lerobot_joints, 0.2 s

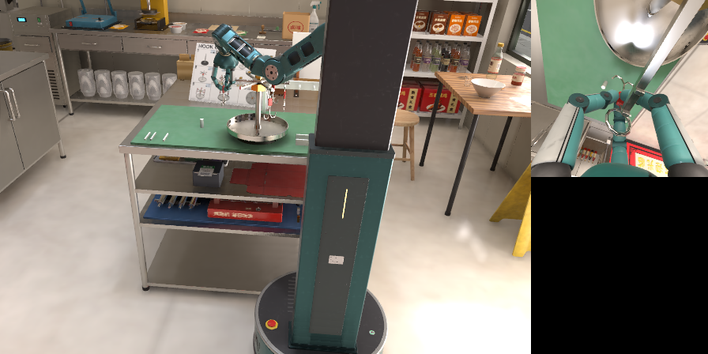R joints -58 44 71 -38 -89 -119, 443 452 1016, 9 10 -99, -98 16 -8, 4, tips 0 -10 150, 9 5 150, -9 5 150. Torso joints 745. Base. Camera -1245 185 1558, 87 4 -49, 7 -100 4
{"j1.pos": -58.3, "j2.pos": 44.3, "j3.pos": 70.8, "j4.pos": -37.7, "j5.pos": -89.0, "j6.pos": -118.8, "grip.pos": 3, "thumb_x.pos": 0.0, "thumb_y.pos": -10.0, "thumb_z.pos": 150.3, "index_x.pos": 8.9, "index_y.pos": 5.1, "index_z.pos": 150.2, "middle_x.pos": -9.0, "middle_y.pos": 5.2, "middle_z.pos": 150.3, "t1.pos": 744.8, "forward.pos": 0.0, "left.pos": 0.0, "turn_left.pos": 0.0}

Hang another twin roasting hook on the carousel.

{"j1.pos": -58.0, "j2.pos": 43.6, "j3.pos": 72.0, "j4.pos": -37.6, "j5.pos": -89.2, "j6.pos": -119.2, "grip.pos": 0, "thumb_x.pos": 0.0, "thumb_y.pos": -5.7, "thumb_z.pos": 147.5, "index_x.pos": -2.1, "index_y.pos": 3.1, "index_z.pos": 145.2, "middle_x.pos": 2.0, "middle_y.pos": 1.2, "middle_z.pos": 144.1, "t1.pos": 744.8, "forward.pos": 0.2, "left.pos": 0.0, "turn_left.pos": 0.0}
